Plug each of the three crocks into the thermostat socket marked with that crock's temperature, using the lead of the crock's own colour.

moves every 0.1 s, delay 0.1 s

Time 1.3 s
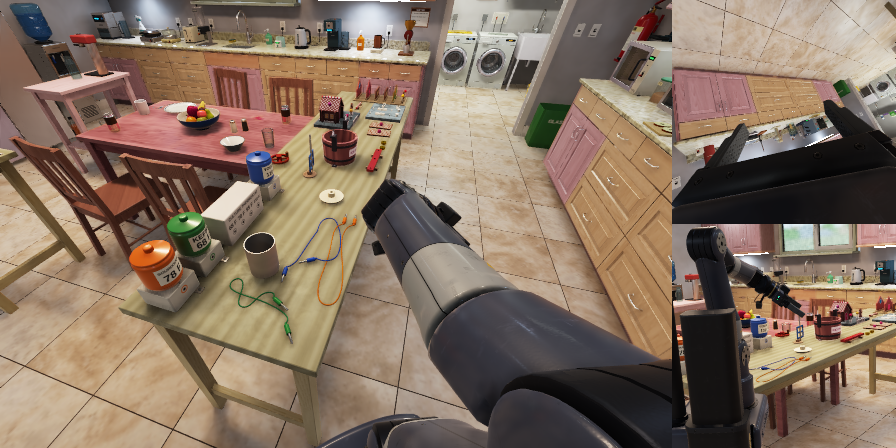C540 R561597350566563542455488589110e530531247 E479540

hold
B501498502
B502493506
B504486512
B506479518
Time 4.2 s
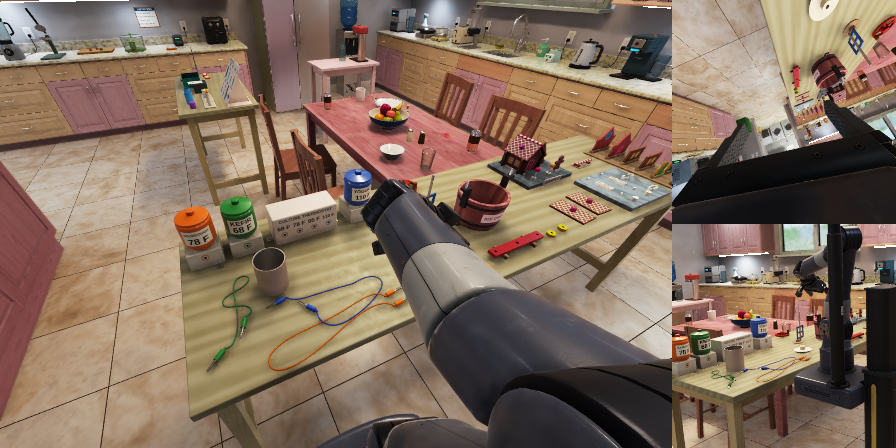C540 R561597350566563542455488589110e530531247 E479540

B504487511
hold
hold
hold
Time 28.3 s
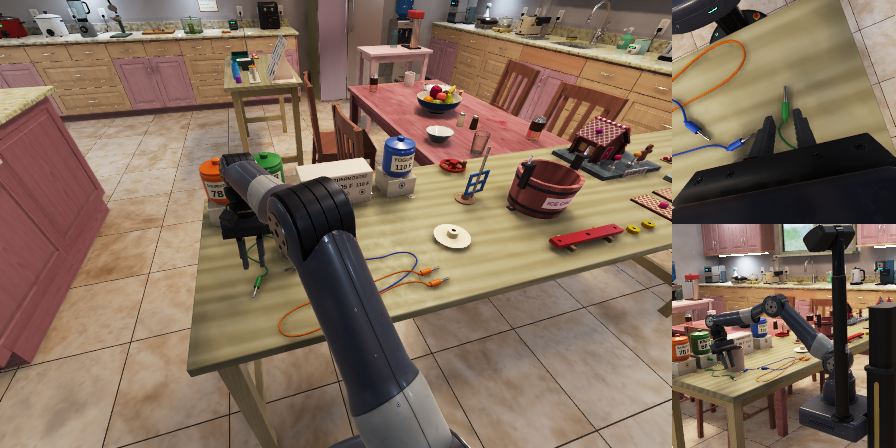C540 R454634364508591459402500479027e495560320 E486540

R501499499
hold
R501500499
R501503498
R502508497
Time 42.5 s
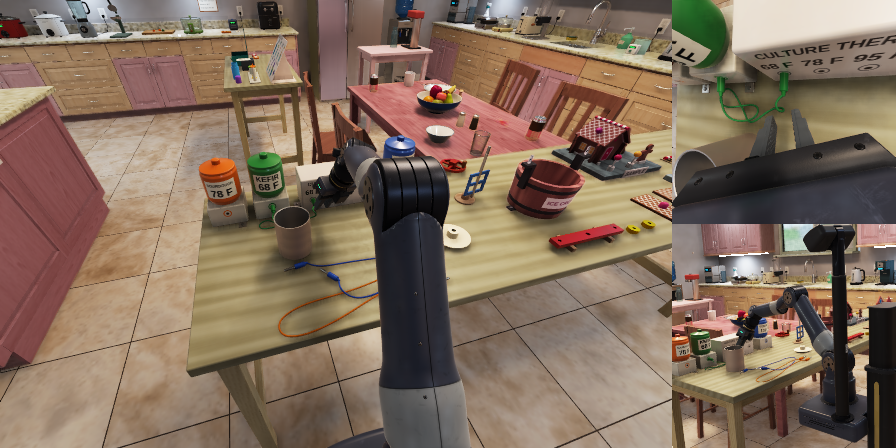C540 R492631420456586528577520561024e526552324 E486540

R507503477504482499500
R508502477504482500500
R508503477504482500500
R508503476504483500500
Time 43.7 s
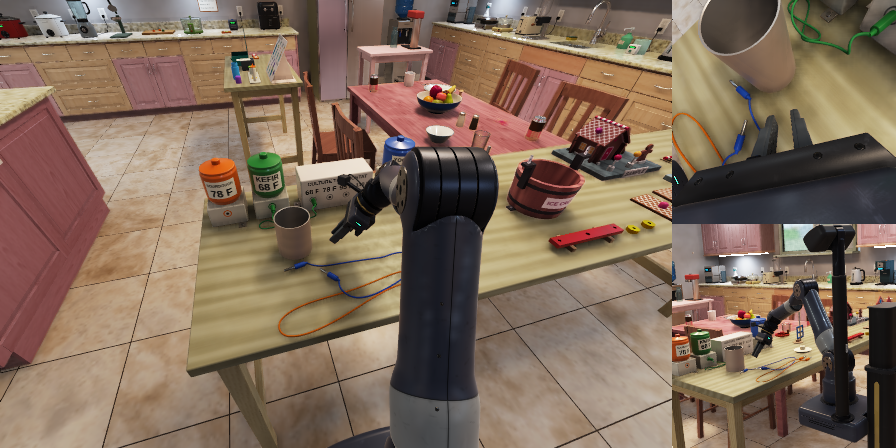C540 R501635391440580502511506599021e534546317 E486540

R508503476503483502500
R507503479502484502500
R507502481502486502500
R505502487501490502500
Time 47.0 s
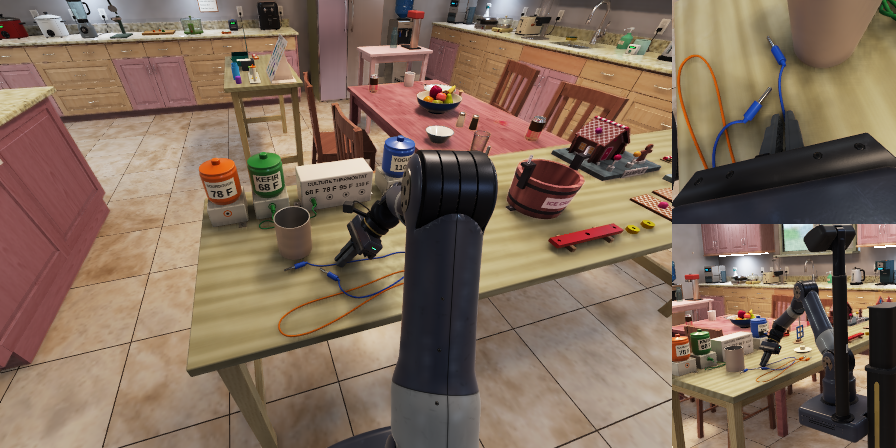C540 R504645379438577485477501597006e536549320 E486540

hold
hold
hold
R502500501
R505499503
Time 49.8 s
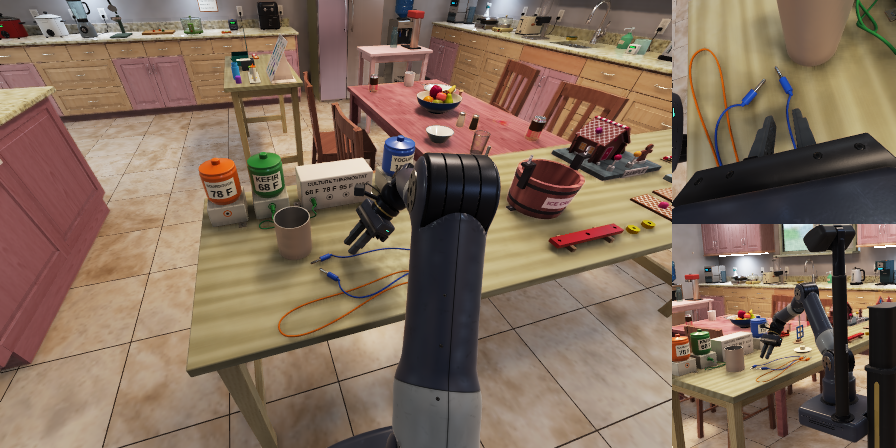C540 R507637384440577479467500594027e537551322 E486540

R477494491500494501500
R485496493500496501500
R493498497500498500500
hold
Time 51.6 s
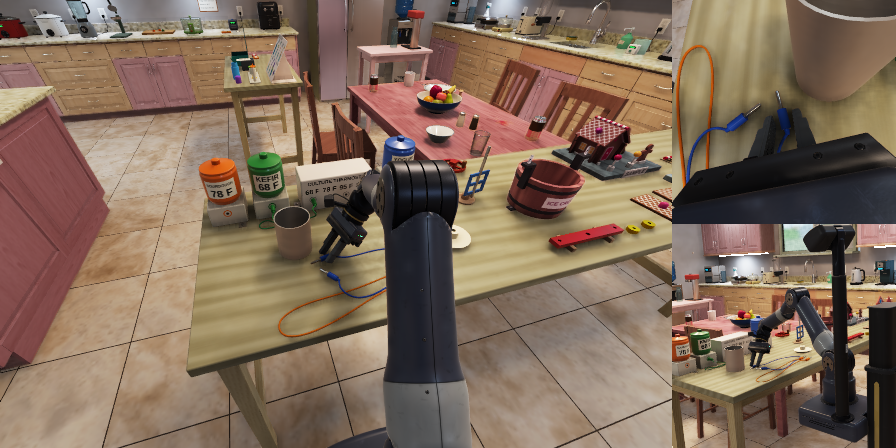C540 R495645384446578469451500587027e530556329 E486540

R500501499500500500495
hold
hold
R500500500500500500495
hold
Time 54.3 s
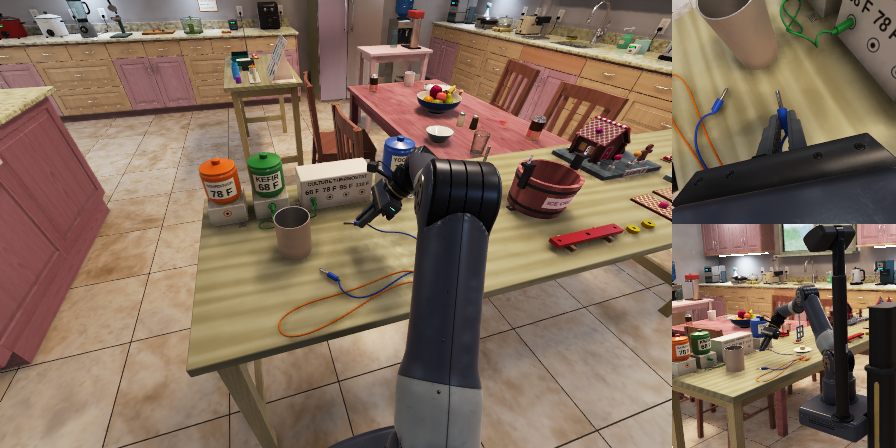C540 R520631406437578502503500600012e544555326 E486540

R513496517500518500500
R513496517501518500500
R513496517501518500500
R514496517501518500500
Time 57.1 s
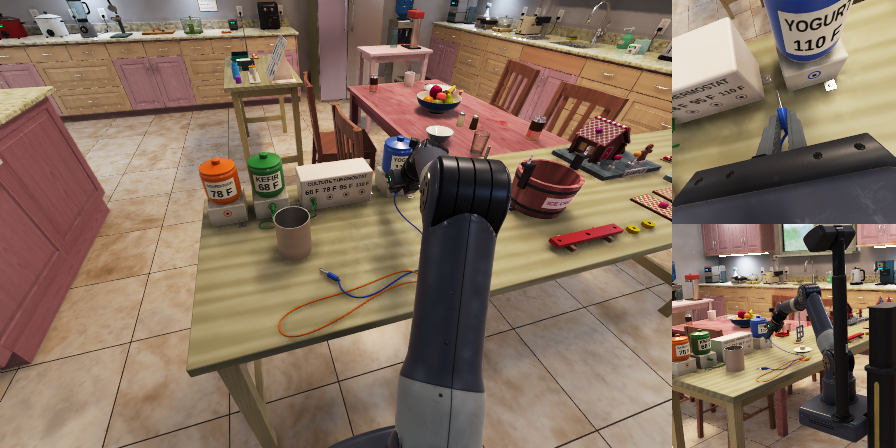C540 R549627439482578560596500528012e545554325 E486540

R522514511500501500500
R525516512
R524516511
R518513509501500500500
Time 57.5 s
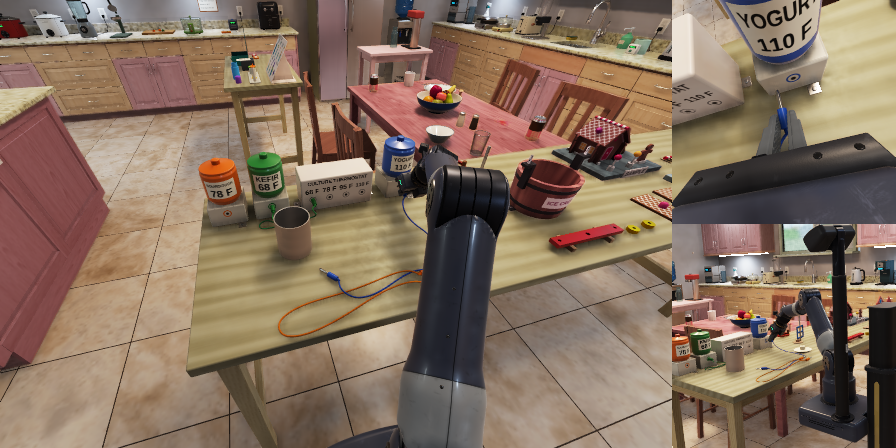C540 R559634444483578560596501527012e550562331 E486540

R512508508
R506503509
R501501509
R498500509
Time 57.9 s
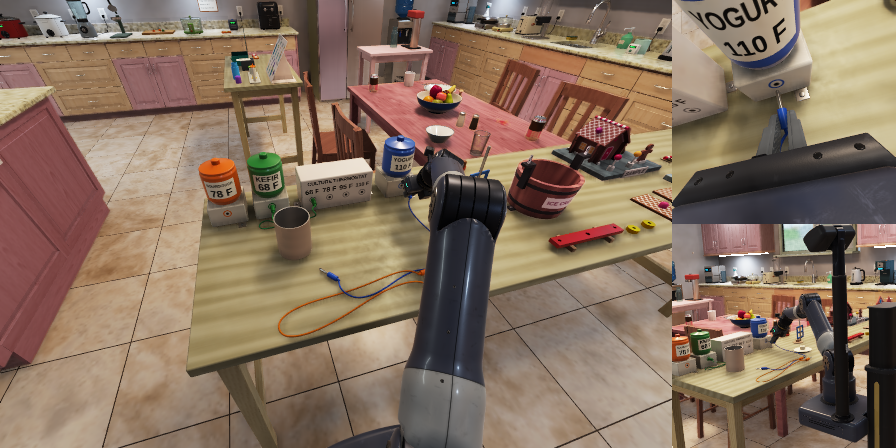C540 R562637449483578560596500527012e552567335 E486540

R496499510
R496498511
R497499509
R498499506501500500500
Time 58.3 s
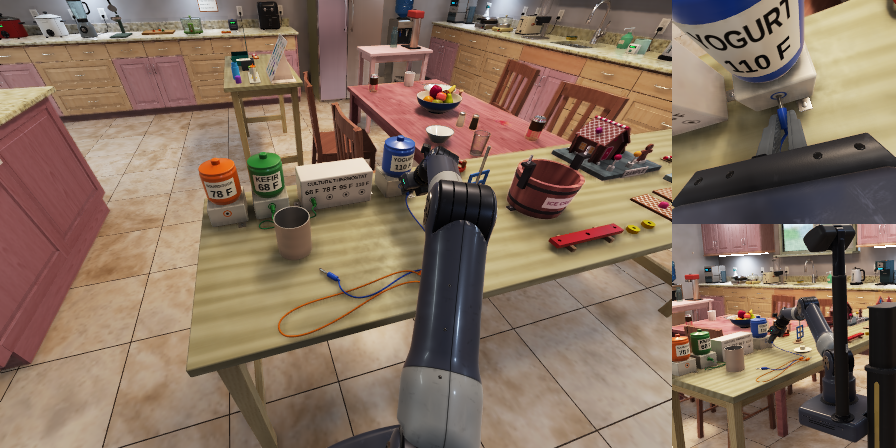C540 R561637453483578560596500527012e551571338 E486540

R498499505
R498499505
hold
hold
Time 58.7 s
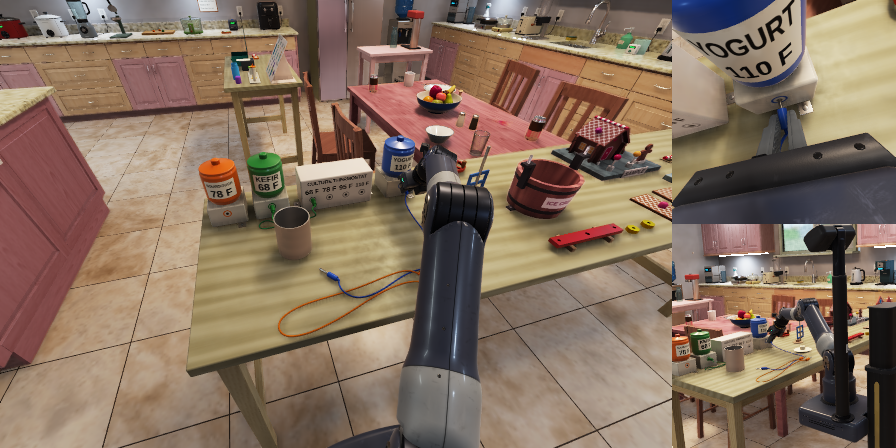C540 R560637454483578560596500527012e551572338 E486540

R498500505501499500492
R497500509502499501500
R497500510502501501500
R496500512
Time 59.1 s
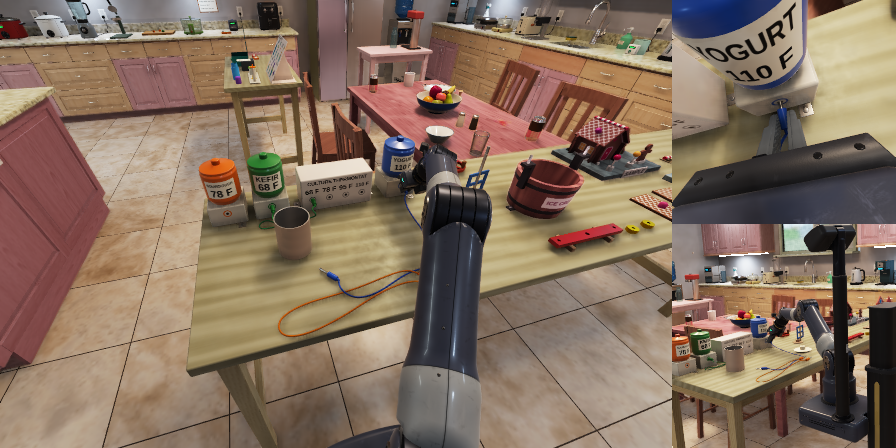C540 R560637456482578560596501527012e551574340 E486540

R495500514
R496500513
hold
R497500509
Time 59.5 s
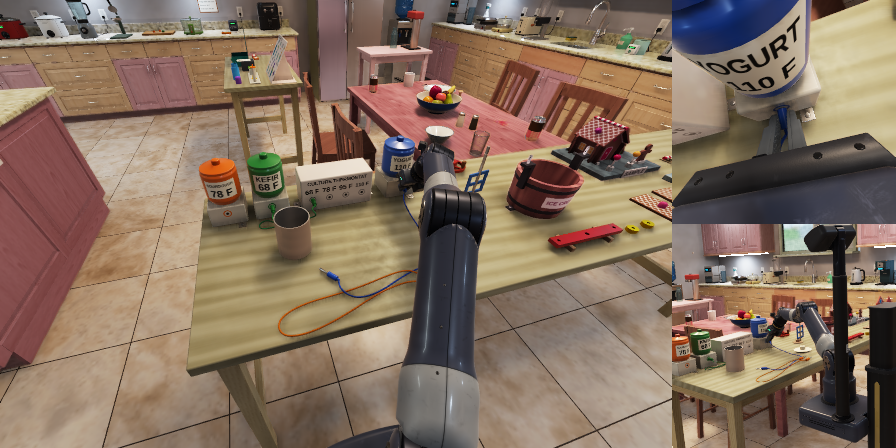C540 R560637458483578560596501527012e551577342 E486540

hold
hold
R497500509
R496500511
hold
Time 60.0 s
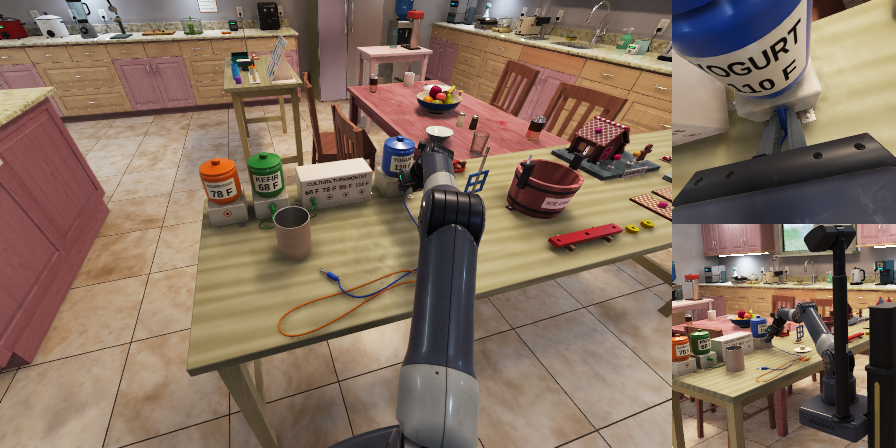C540 R559637458483579559596501527012e551578342 E486540

hold
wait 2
R498500507
R499500503503501500500
R499500500502500500500
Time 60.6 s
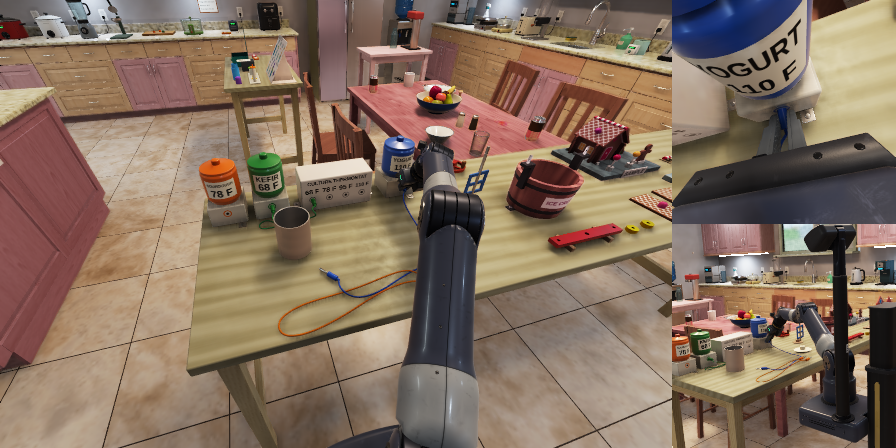C540 R559637458483579559596501527012e551577342 E486540

R500499497501500500500
hold
hold
R500499497500500500515
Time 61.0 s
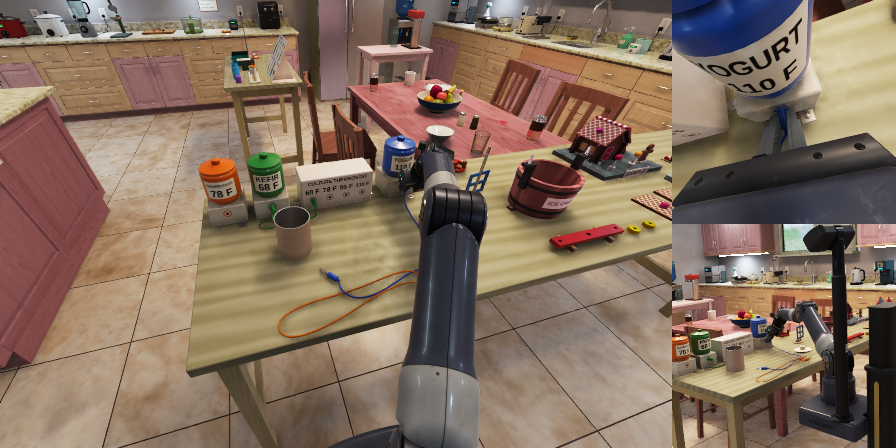C540 R560637457483578560596500527012e551576340 E486540

hold
R500499498
hold
hold
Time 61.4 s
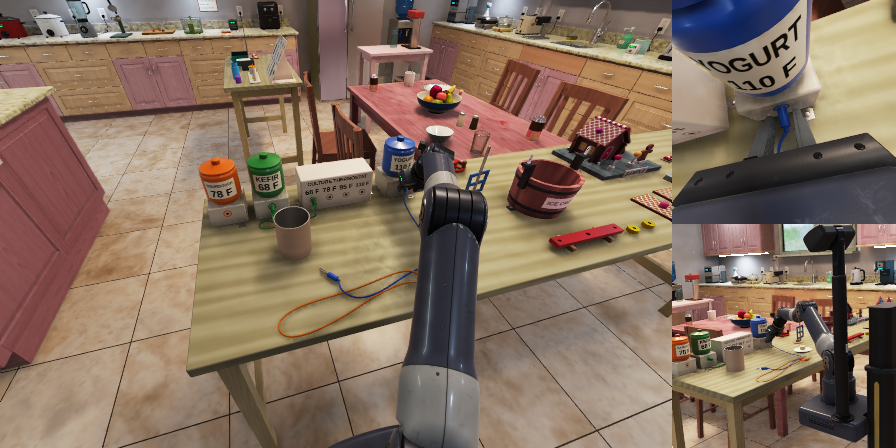C540 R560637457483578560596500527027e551575340 E486540

hold
R500495498
R500490496
R501486492501502500500
R502484487501504500500
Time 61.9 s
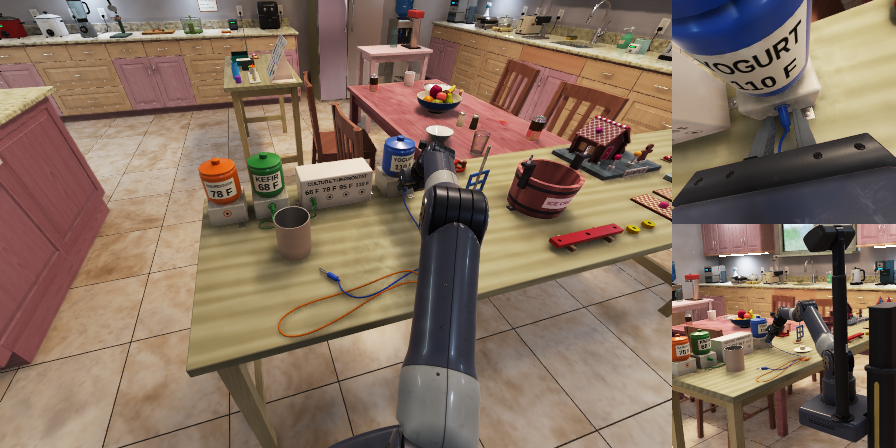C540 R560635456483578560596500527027e551572338 E486540

R501485480500508500500
R500490474500512501500
R499495469500515501500
R500498466500517500500
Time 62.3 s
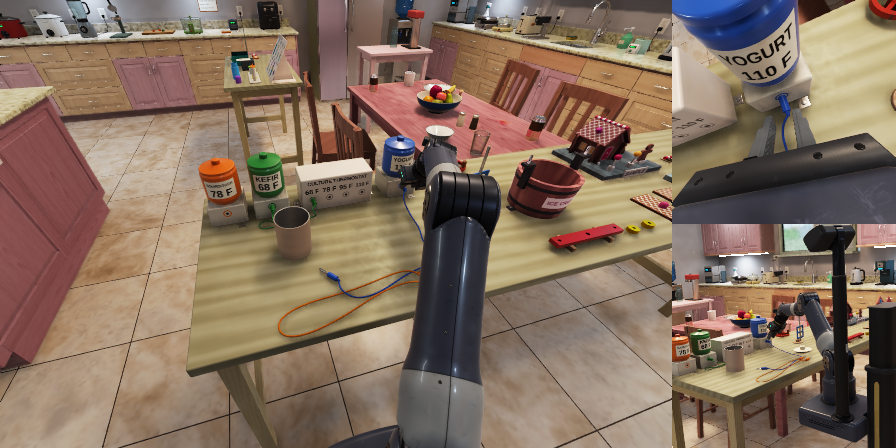C540 R560630448490578562599500515027e549562332 E486540

R499500466500517500500
R499501465500518500500
R499501465500518500500
R500501465500518500500
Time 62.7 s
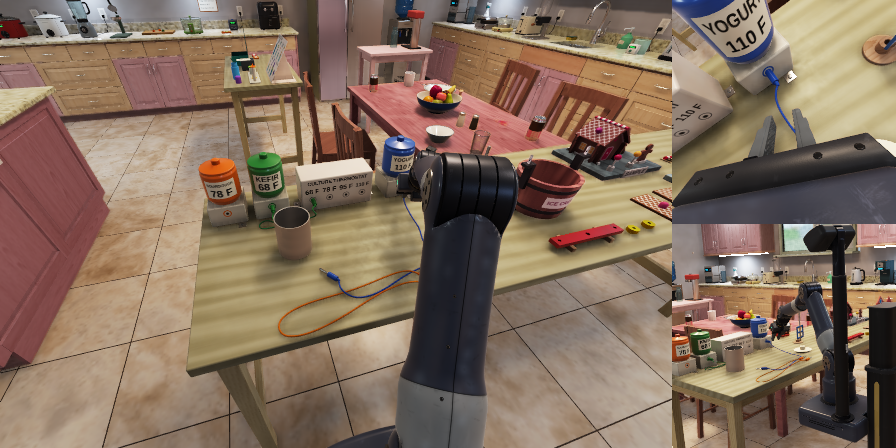C540 R560630432509578562599500485027e542548318 E486540

R499501464500518500500
R499501465500518501500
R499501465500518501500
R500501464500519500500
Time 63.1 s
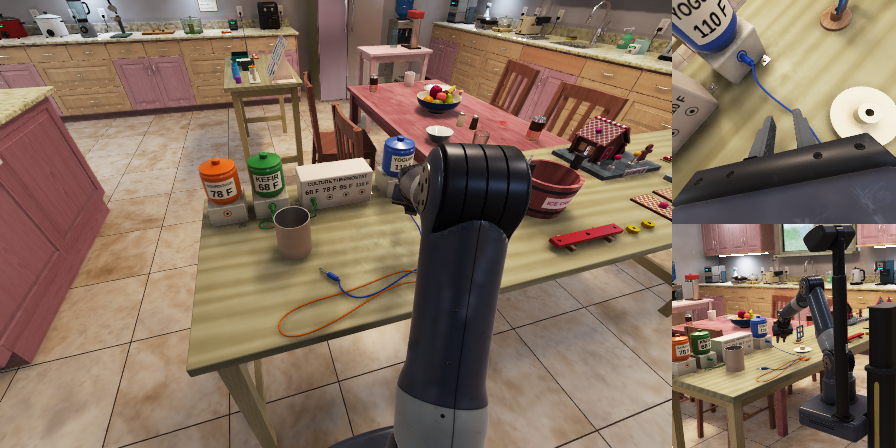C540 R560631416525578558591501460027e537541309 E486540

R500501464500519500500
R500501464500519501500
R499502464500518501500
R499502464500518500500
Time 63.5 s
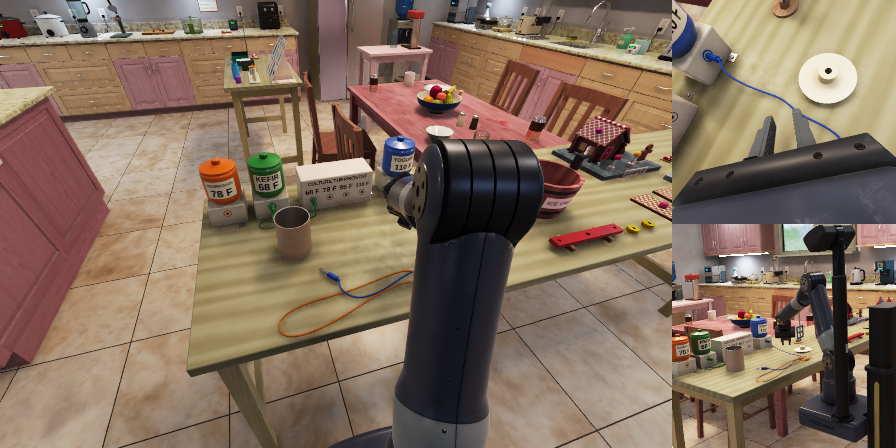C540 R560631400540578549576501435027e534537301 E486540

R499501464500518500500
R498501463500519500500
R499502464500518500500
R499502465500518500500
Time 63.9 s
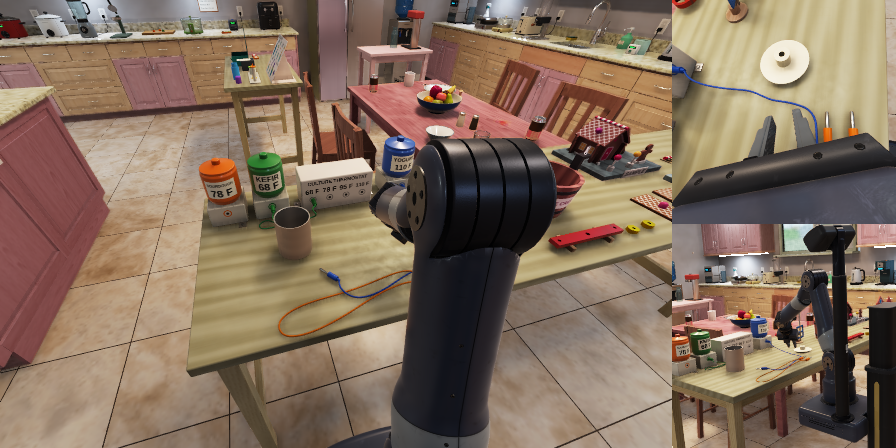C540 R559632386551577538559501419027e532535297 E486540

R499502467500517500500
R498501472500514501500
R499501479500510501500
R500500487499506500500
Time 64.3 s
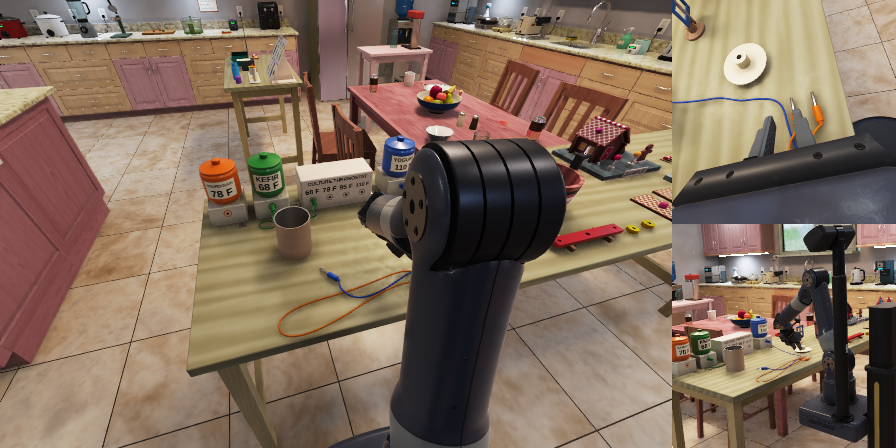C540 R558632371559577524536501407027e530533292 E486540

R500500494
R500500499500501500500
hold
hold
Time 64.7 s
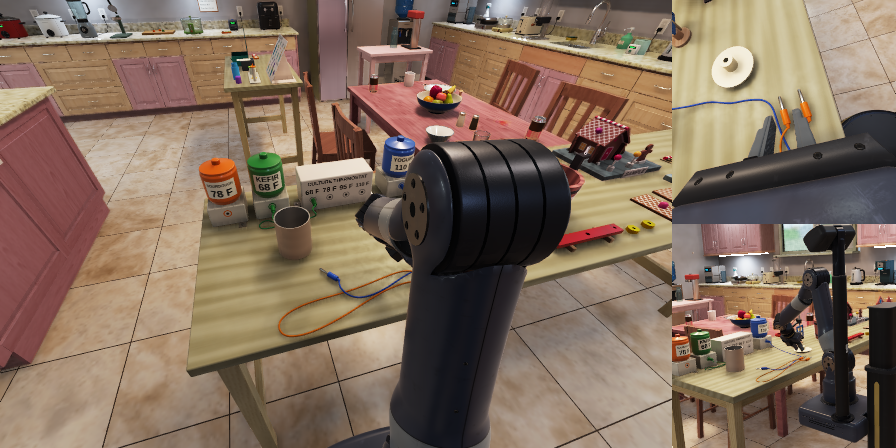C540 R558633369560577521532501405027e530533292 E486540

hold
hold
hold
R501500500
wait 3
R501505500499499502500
R503511501499498504500
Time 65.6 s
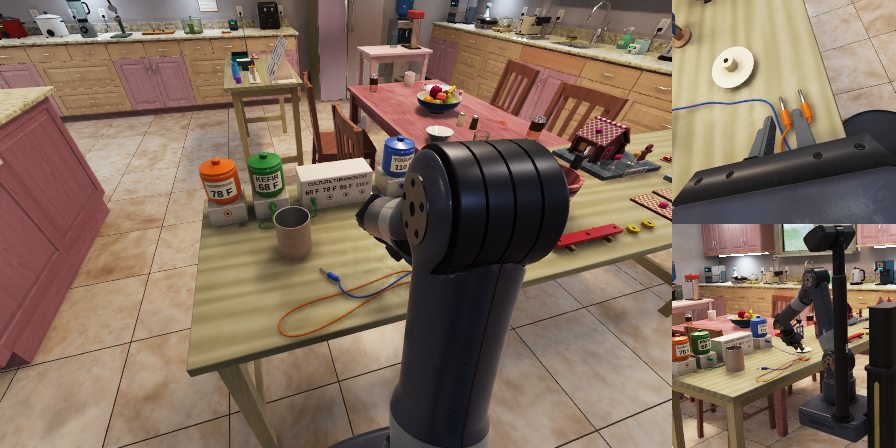C540 R558633369560577521532501405027e530533292 E486540

R505517502498497505500
R505521502497496505500
R504520502498497504500
R503516501
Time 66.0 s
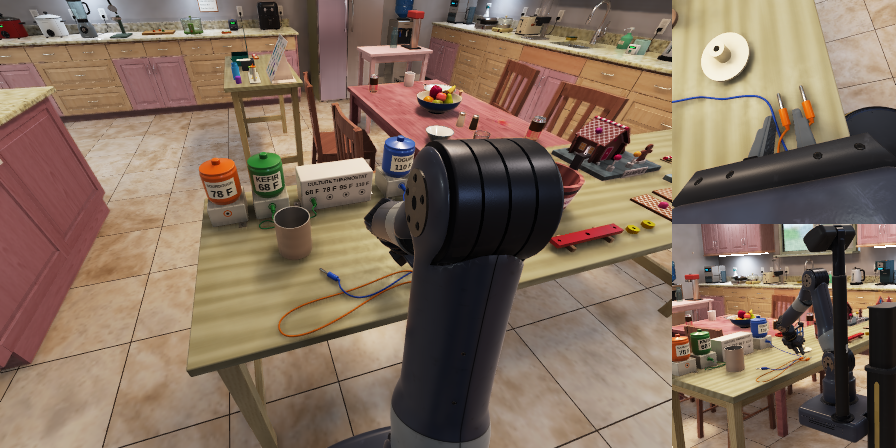C540 R560641370553582521536500407027e532535297 E486540

R502511500500500501500
R502506501
R501502500
hold
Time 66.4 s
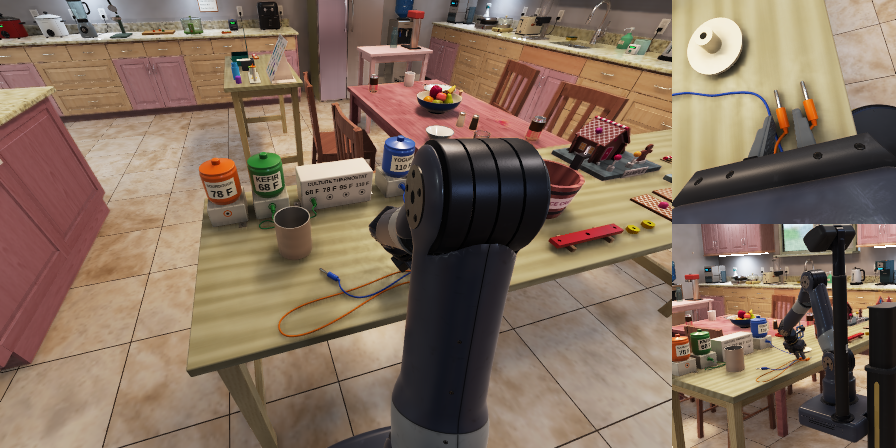C540 R561645371552583521537500407027e532536299 E486540

hold
R500500500500500500495
hold
R500500499500500500495
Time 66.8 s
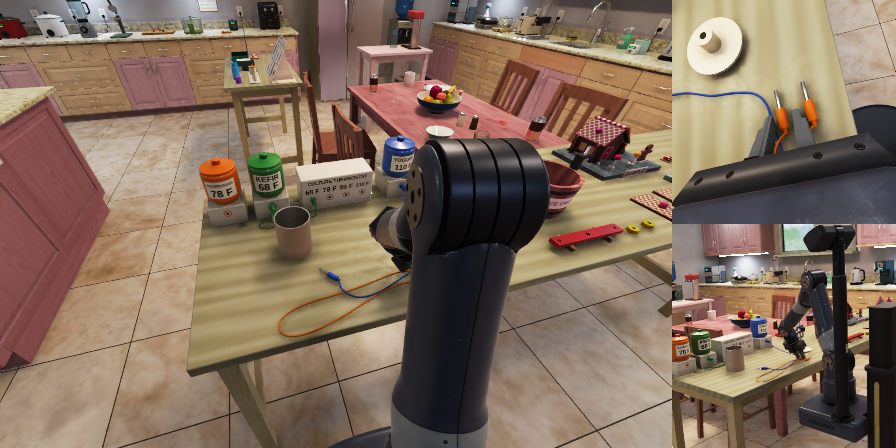C540 R561645371552583521537500407022e532536299 E486540

hold
R501500499500500500495
hold
R501500500500500500496
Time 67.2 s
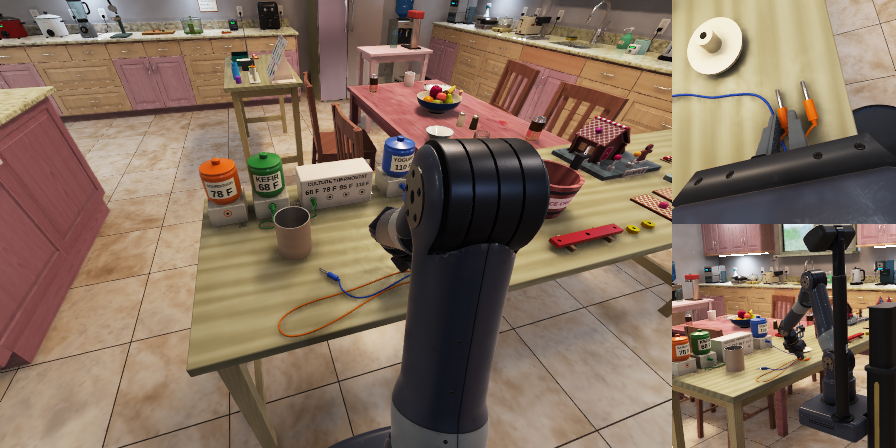C540 R561645371552583521537500407013e532536299 E486540

hold
R500500500500500500496
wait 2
R500496499
R500491500
R499485501500499500500
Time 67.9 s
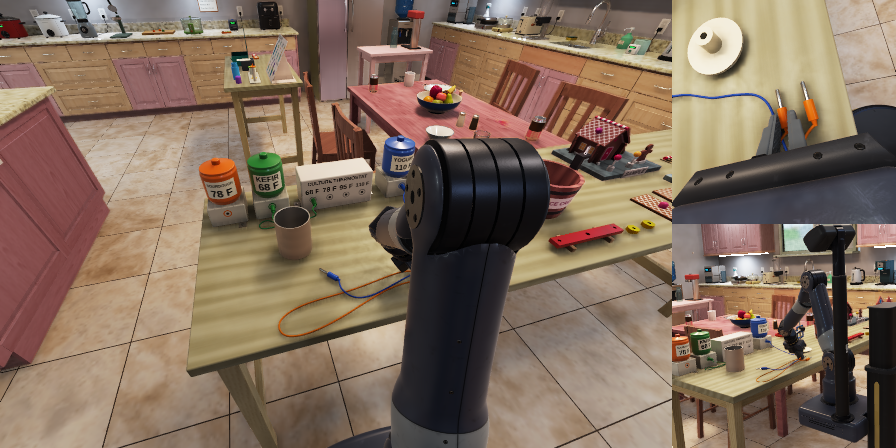C540 R561644371552583521537500407013e532535298 E486540

R498482504500497500500
R494482508500493500500
R490486513500490500500
R486491519500486500500
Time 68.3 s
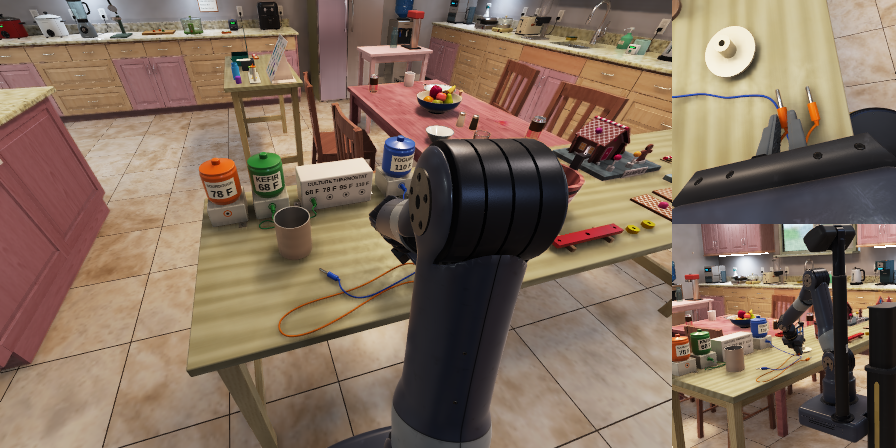C540 R559637374550583525544500410013e532534294 E486540

R484496522500484500500
R483498523500482500500
R482499524500482500500
R481499524500482500500
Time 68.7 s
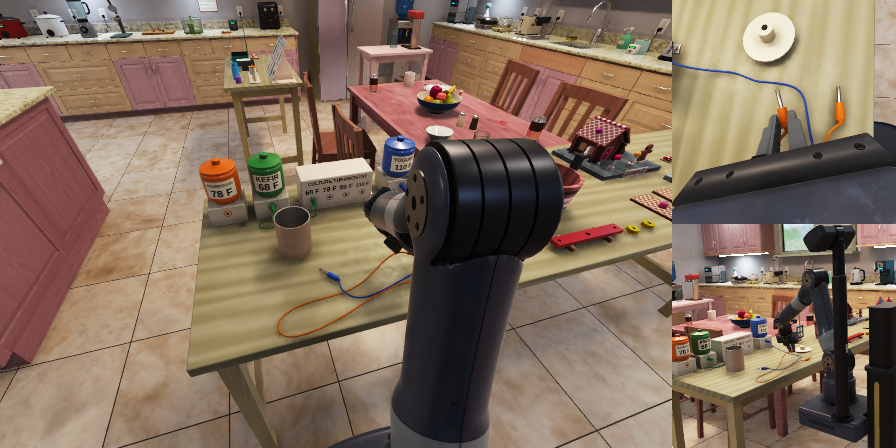C540 R552635383543583536564500424013e531535296 E486540

R481499524501482500500
R482499522501482500500
R482498522500482500500
R482499523500482500500
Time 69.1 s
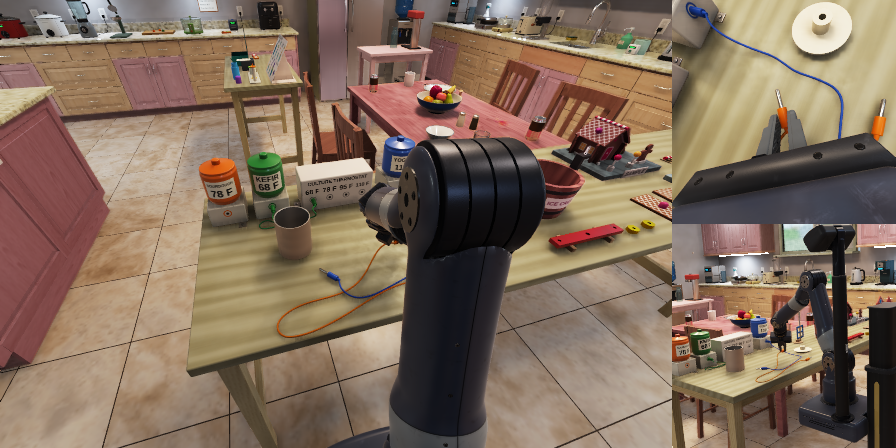C540 R543635394531583546583500444013e530536299 E486540

R482499523500483500500
R482498522500483500500
R481498522501482500500
R481499522501482500500
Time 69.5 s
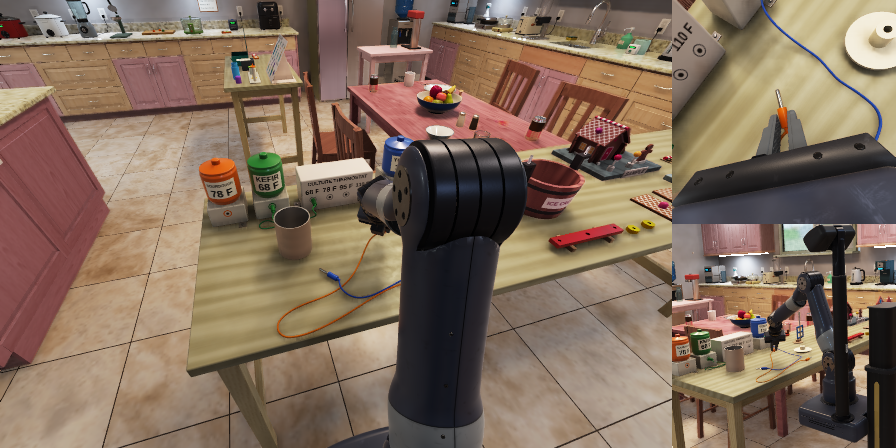C540 R535635404518583553595500468013e530538304 E486540

R482499521500482500500
R482499522500482500500
R482499521500482500500
R481498521500482500500
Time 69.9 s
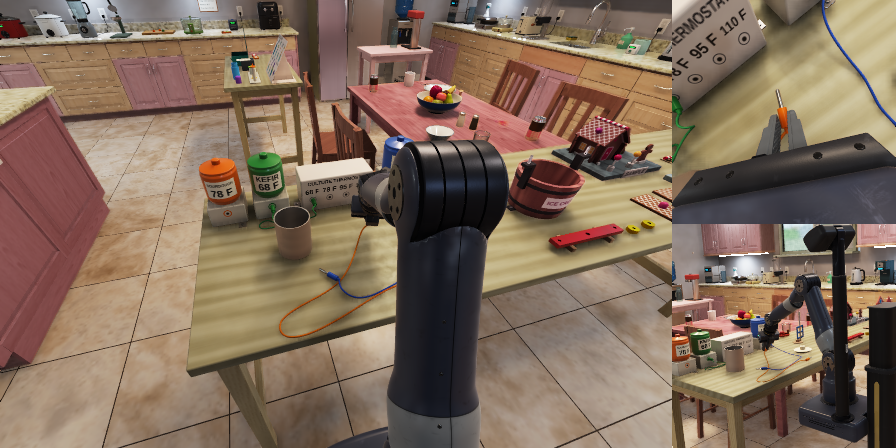C540 R527635413505583556600500491013e530541308 E486540

R481498521500482500500
R483499519500484500500
R486499515501486500500
R490499510501490500500
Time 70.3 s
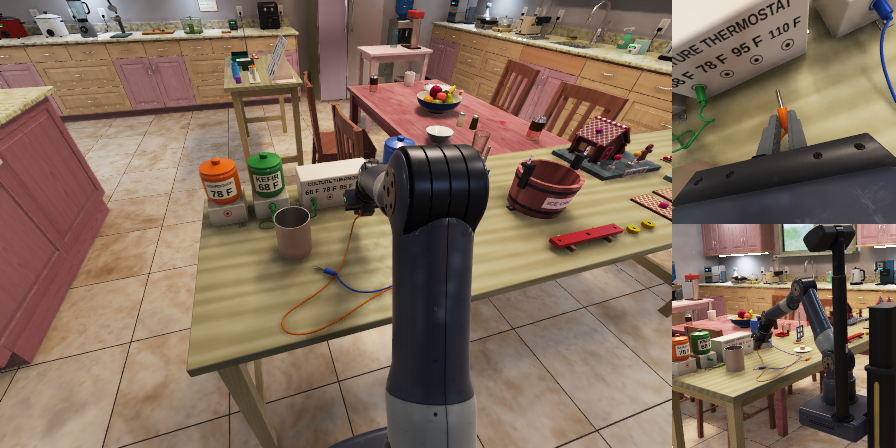C540 R519634422490583555599500517013e530545315 E486540

R494499506500494500500
hold
R500499500
hold
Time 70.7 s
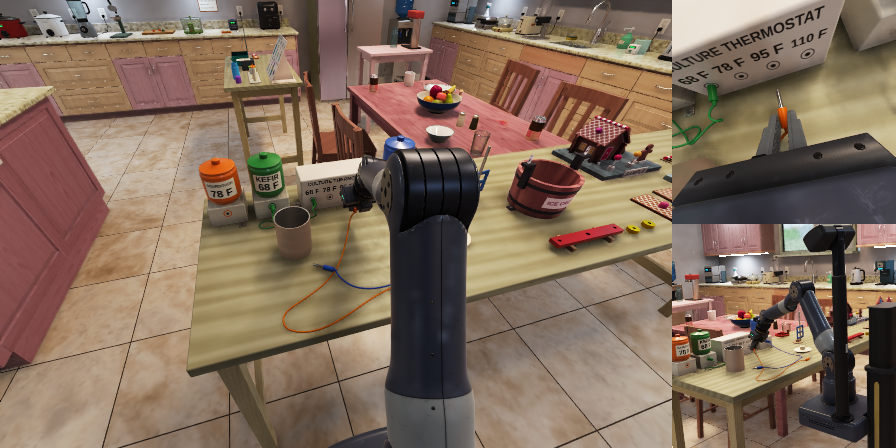C540 R516634425484583554596500527013e530547318 E486540

hold
R496500501
R490500502
R482501504
R476502505
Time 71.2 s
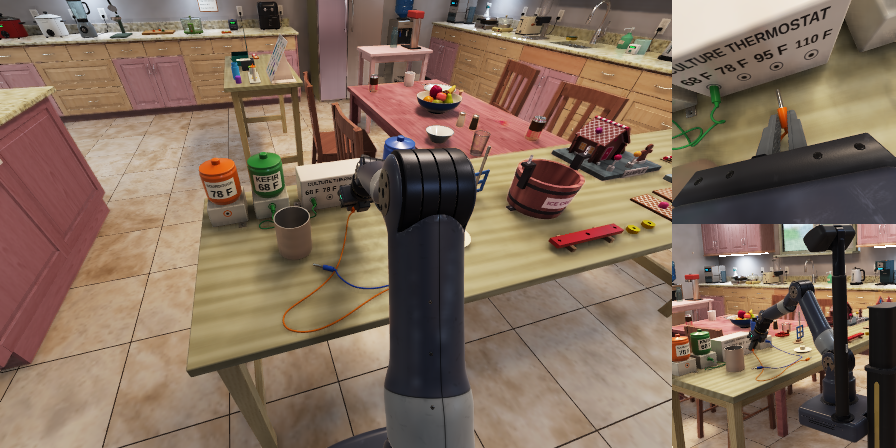C540 R513634426485583554596500527013e528548319 E486540

R475503506501499500500
R478502505
R485501505
R490499506500500500500
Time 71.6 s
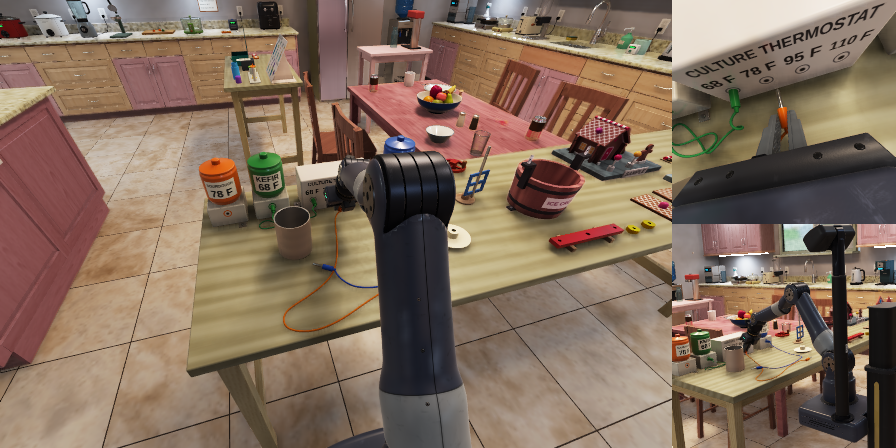C540 R503636429484583554596500528013e524551322 E486540

R495499507
R497499508
R498499510
R498499510
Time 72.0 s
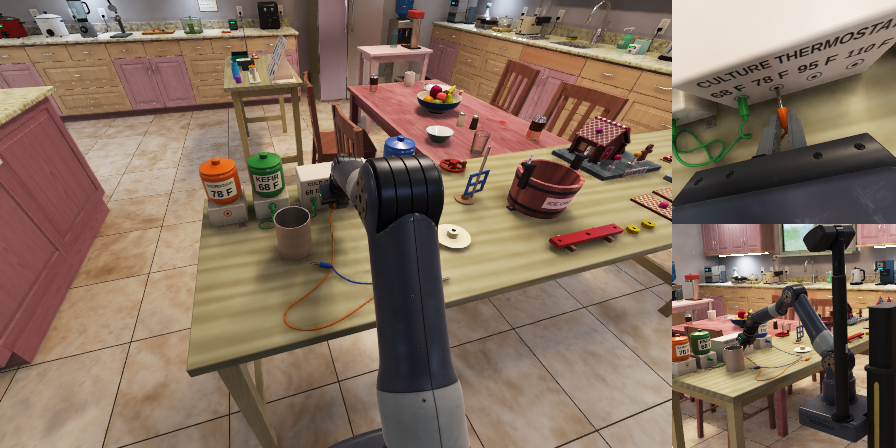C540 R500636432485583554596500528013e523554325 E486540

R498499509
R498499508
R498499507
R499499506
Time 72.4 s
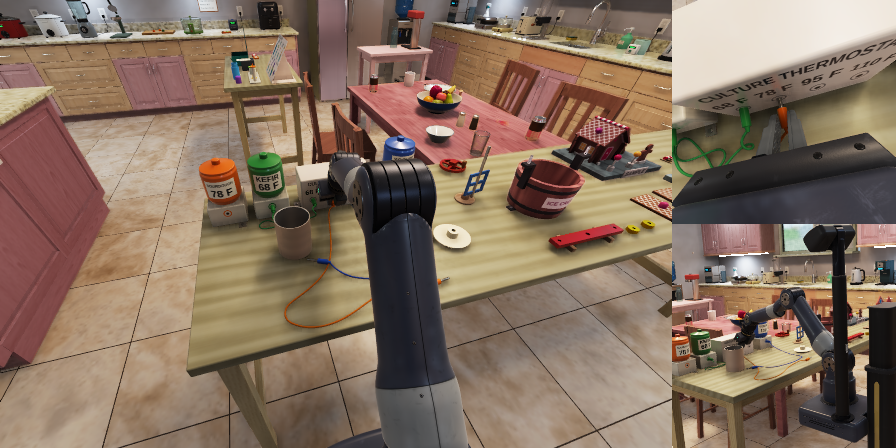C540 R499636436485583553596500528013e522556327 E486540

R499498505502500500500
hold
hold
R498498507503500501492
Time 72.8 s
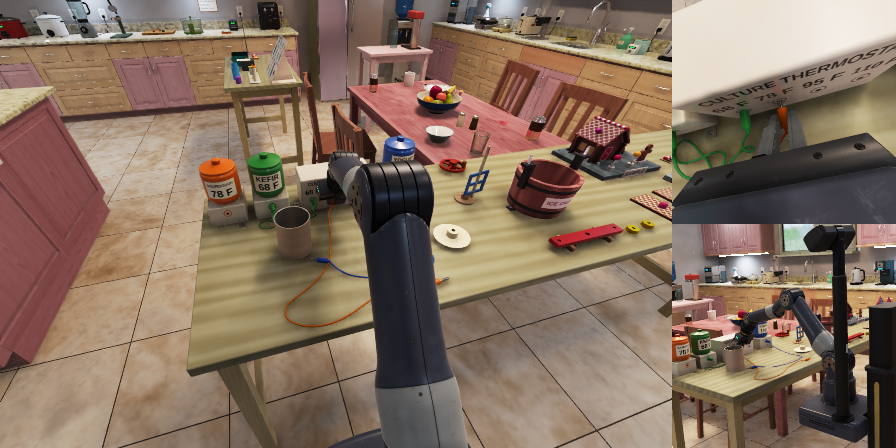C540 R499636437485583553596500528013e522556328 E486540

R498498510
R497498512
R496498514504501501500
R496498515
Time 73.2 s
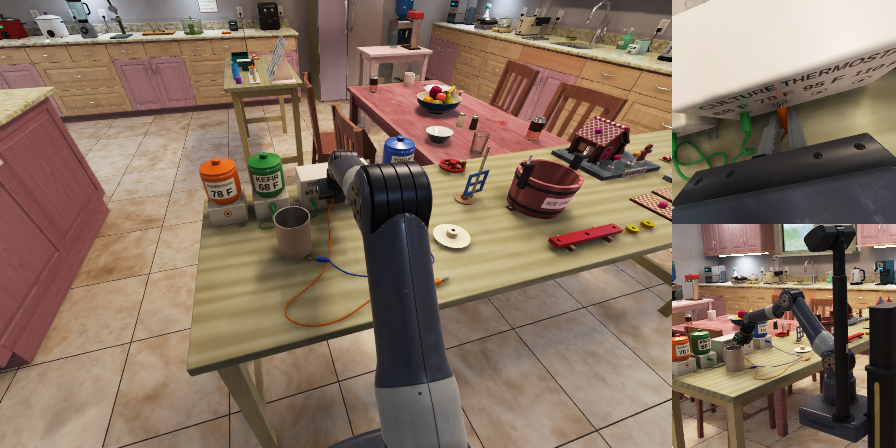C540 R498636438485584553596500527012e521558329 E486540

R496498514
hold
R497499511504499501500
hold
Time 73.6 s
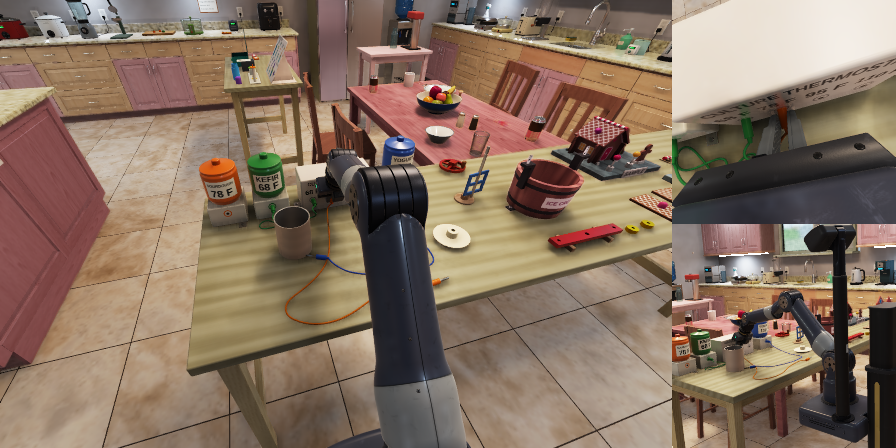C540 R498636440485584553596500527012e521559331 E486540

hold
R498499508504500501500
R499498504503500501500
R500498501502500500500
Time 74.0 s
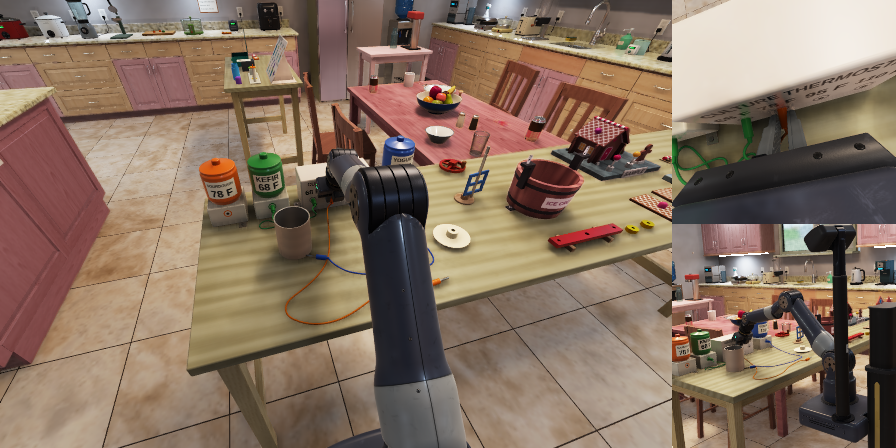C540 R498636440485584553596500527012e521559330 E486540

R501498498
hold
hold
hold
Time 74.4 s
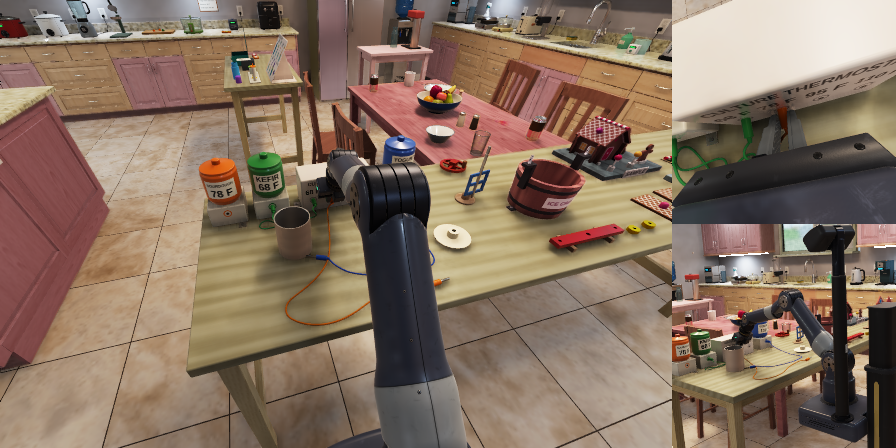C540 R498636439485583554596500527012e521558329 E486540

hold
R501498498500500500515
hold
hold
hold
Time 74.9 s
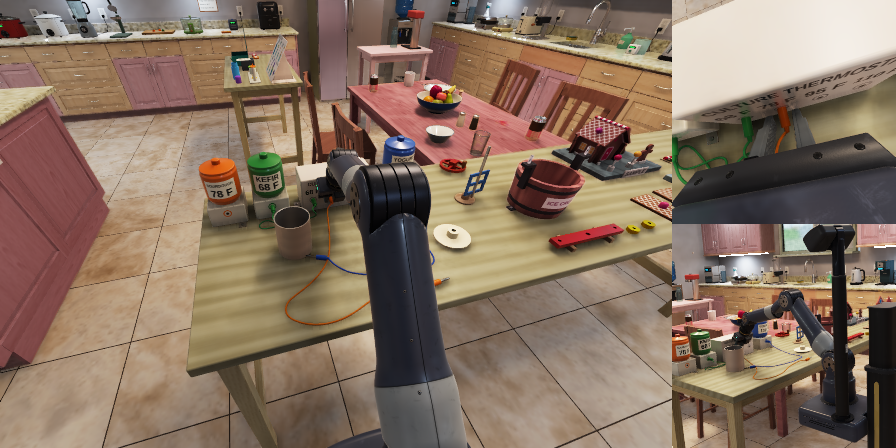C540 R498636439485583554596500527027e522558329 E486540

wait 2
R501496498
R501491496
R501486491501498500500
R501485486501495500500
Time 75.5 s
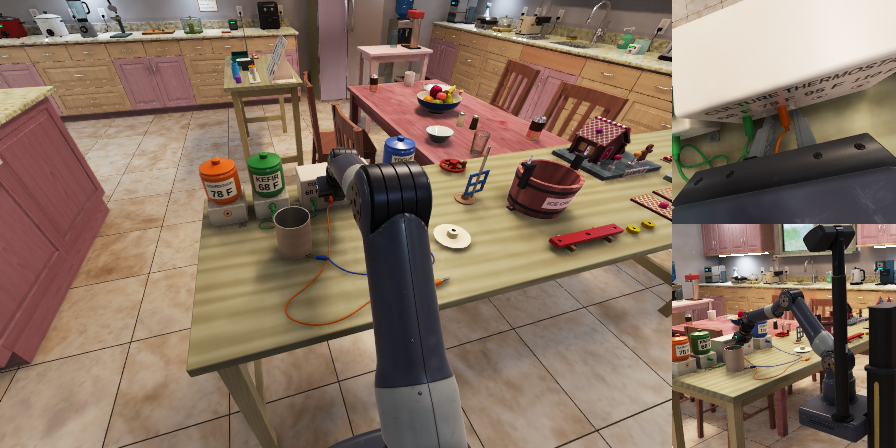C540 R499633438485583554596499528027e522555326 E486540

R501486479501491501500
R500491474501488501500
R500496471501485500500
R499500469502482500500
